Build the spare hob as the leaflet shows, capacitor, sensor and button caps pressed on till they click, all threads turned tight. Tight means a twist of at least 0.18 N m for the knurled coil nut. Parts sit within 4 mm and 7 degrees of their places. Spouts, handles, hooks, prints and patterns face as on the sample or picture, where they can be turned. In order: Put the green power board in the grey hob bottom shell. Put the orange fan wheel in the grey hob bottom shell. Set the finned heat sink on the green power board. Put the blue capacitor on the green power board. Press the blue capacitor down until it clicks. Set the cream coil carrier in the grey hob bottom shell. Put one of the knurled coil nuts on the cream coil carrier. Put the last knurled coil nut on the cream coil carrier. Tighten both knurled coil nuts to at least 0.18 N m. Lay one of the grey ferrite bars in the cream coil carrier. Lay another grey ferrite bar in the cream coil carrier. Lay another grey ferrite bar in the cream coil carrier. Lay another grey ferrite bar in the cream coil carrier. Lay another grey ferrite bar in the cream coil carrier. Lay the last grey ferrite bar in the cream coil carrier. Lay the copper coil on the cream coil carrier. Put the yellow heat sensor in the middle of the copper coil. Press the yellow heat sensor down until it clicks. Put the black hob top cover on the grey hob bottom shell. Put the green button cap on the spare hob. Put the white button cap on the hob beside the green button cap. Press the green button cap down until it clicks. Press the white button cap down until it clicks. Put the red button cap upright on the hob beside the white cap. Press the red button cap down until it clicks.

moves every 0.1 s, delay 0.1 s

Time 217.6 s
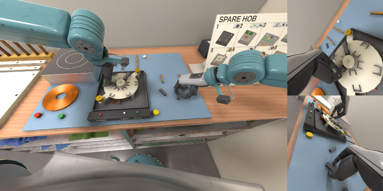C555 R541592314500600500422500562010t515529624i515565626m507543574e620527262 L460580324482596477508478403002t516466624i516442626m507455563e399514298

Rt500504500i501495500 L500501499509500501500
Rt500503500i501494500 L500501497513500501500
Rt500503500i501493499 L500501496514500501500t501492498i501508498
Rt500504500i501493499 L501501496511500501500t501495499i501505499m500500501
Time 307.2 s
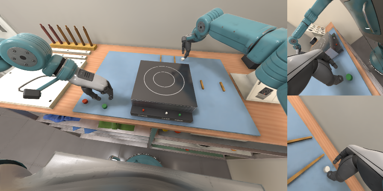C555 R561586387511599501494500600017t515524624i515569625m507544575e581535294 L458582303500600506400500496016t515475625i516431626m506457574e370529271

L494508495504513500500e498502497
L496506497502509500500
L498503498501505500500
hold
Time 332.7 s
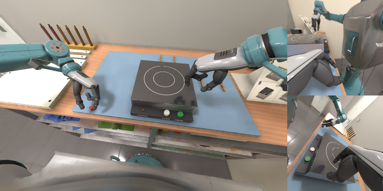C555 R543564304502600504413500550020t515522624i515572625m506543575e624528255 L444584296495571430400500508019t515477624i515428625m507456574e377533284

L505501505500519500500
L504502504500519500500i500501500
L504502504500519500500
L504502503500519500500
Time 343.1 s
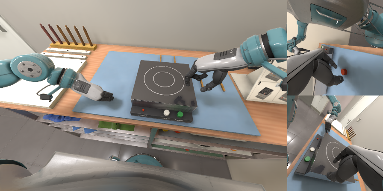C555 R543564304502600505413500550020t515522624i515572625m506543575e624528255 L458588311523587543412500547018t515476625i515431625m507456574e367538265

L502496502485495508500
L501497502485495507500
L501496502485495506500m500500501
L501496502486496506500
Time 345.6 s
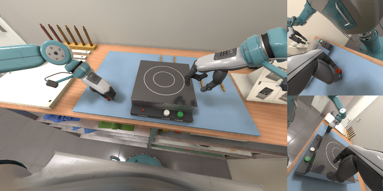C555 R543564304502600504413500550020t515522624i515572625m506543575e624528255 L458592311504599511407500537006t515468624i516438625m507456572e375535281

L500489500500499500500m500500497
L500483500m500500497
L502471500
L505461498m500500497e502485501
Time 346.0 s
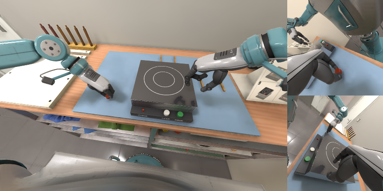C555 R543564304502600504413500550020t515522624i515572625m506543575e624528255 L458588311504599511407500536006t515468624i515438625m507456568e375534280

L514459493500498500500e506481505
L525463488500497500500t502484495m500500497
L535475483499497500500
L542487480499496500500
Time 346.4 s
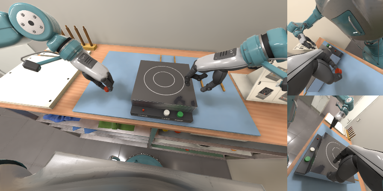C555 R543564304502600504413500550020t515522624i515572625m506543575e624528255 L464571309503599511406500534006t515468624i515438625m507456565e377527282

L545496478500496499500m500499498e525481522
L546499478500496499500
L546502478500496499500
L544506479500496499500
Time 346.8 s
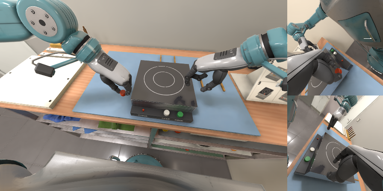C555 R543564304502600505413500550020t515522624i515572625m506543575e624528255 L482568300503599511404500528006t515468624i515438625m507455563e388519292

L534519484500496499500
L523530489500497499500e526496515
L511529495
L503520498
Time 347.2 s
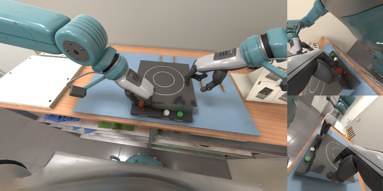C555 R543565304502600504413500550020t515522624i515572625m506543575e624528255 L497575293502599511403500523006t515468624i515438625m507455562e402514301

L499511500
hold
hold
L500500500
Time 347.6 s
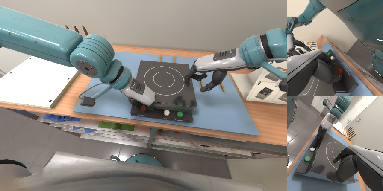C555 R543565304502600504413500550020t515522624i515572625m506543575e624528255 L497581292503599511403500523006t515468624i515438625m507455562e404516302

hold
L500502500
L499503501
L499504501
L500503501
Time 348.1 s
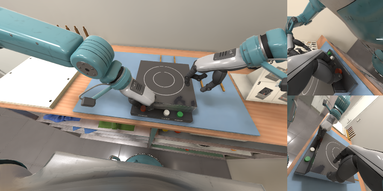C555 R543565304502600505413500550020t515522624i515572625m506543575e624528255 L497582293503599511403500523006t515468624i515438625m507455562e403517302

L500503500
L500503500
L500504500
L500505500
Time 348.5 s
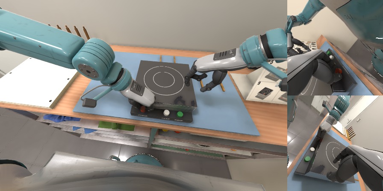C555 R543565304502600505413500550020t515522624i515572625m506543575e624528255 L497583293503599511403500523006t515468624i515438625m507455562e404517303

L500504500
hold
hold
Lt502488497i502512497
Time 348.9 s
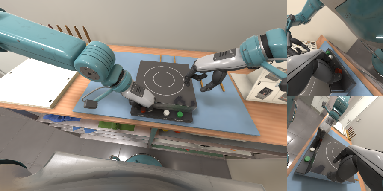C555 R543565304502600505413500550020t515522624i515572625m506543575e624528255 L497585293503599511403500523006t515468624i515438625m507455562e404518303

L500499500t501496499i501504499
L500496500t500501500i500499500
L500493500t500501500
L500491500t500502500i500499500
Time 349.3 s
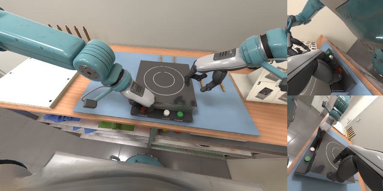C555 R543565304502600504413500550020t515522624i515572625m506543575e624528255 L497583293503599511403500523009t516469624i515436626m507455562e404518303

L502490500t500502500i500498500
L509492498t500506500i500494500m500500502
L517496496t500511500i500489500m500501506
L521500495t500515500i500486500e526492508
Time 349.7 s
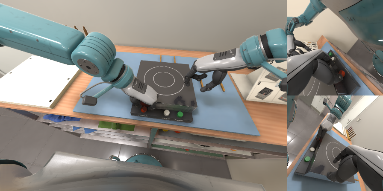C555 R543565304502600505413500550020t515522624i515572625m506543575e624528255 L500580292503599511403500523014t516473624i515433626m507455563e405516303

L520503496m499500506e526493507
L513505497m499500506
L504506499
L500507500m500501504
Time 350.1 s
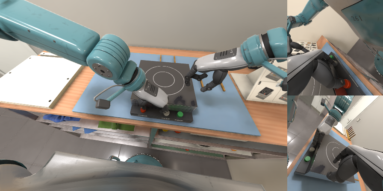C555 R543564304502600504413500550020t515522624i515572625m506543575e624528255 L506581290503599511403500523033t515486624i515420626m506456571e414513305

L499509500
L499512500
L499514501499500500500
hold
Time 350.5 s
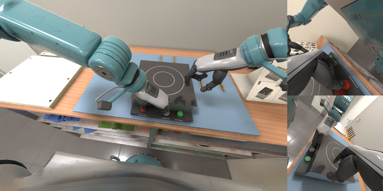C555 R543564304502600505413500550020t515522624i515572625m506543575e624528255 L507582290502599511403499523035t514488624i515420626m506457574e415513306

Lt502498501
hold
Lt503497501
R501499501t500496500i500503500 L497511502
R506495500t500491500i500509500 L497503502
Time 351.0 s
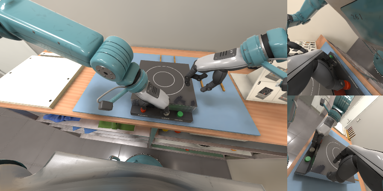C555 R543564304502600505413500550020t515522624i515572625m506543575e624528255 L507582290500599512403498523035t514488624i515420626m506457574e416513306

R513490499499500500500t500487500i500513500 L497494502t504500501i500497500
R527484497498500501500i500510500 L496487503499499497500t504505501i500495500
R540482494498500501500 L493482504499498498500t501506500
R547488493498500501500 L487476508498498499500t499504500
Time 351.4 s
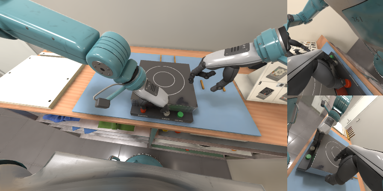C555 R549560303502600503413500550037t515511624i515584625m506543575e626528250 L506579290502599511402499522035t517488625i515418626m506457574e413512305

R547495493498500501500 L481469512498497500500t498502500
R537499495498500501500 L473466516497496501500t498501500e469498483
R524499496 L468468518497496501500e467501481
R511500499 L464475521497496500500e466506480
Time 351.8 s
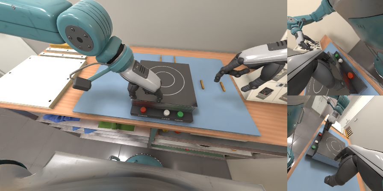C555 R567557300500600501413499550040t515509624i515585625m506543575e631532237 L498567295501600508402500518041t516492625i515415626m506457574e402512300

R504500500 L460483523497496501500e468510480
L458490524497496501500e470513480
L458496525497496501500e473515481
L459498524497497501500e478514483
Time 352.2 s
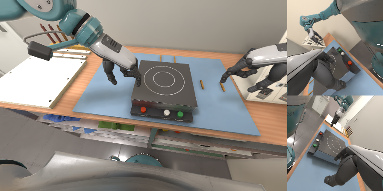C555 R570557299500600500413500550040t515509624i515585625m506543575e631532235 L481559304501600504401500512041t515492625i515415626m506457574e388516291

L462498522498497501500e482510484
L472498517499497501500e487507488
L482498510499498501500
L492499505
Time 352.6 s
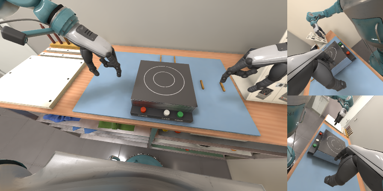C555 R570557300500600500413500550040t515509624i515585625m506543575e631532235 L466558314500600500400500507041t515492625i515415626m506457574e380521284

hold
hold
hold
hold
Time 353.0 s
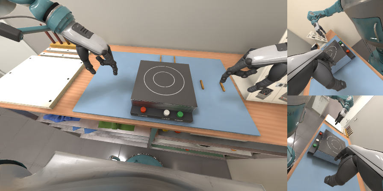C555 R570557300500600500413500550040t515509624i515585625m506543575e631532235 L464558315500600500400500507041t515492625i515415626m506457574e380521284

hold
hold
hold
hold
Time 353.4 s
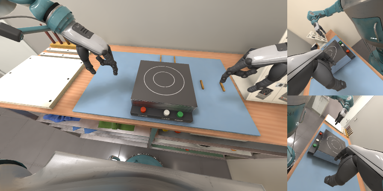C555 R570557300500600500413500550040t515509624i515585625m506543575e631532235 L464558315500600500400500507041t515492625i515415626m506457574e380521284

hold
hold
hold
hold
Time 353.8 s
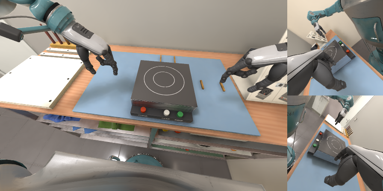C555 R570557300500600500413500550040t515509624i515585625m506543575e631532235 L464558315500600500400500507041t515492625i515415626m506457574e380521284

done
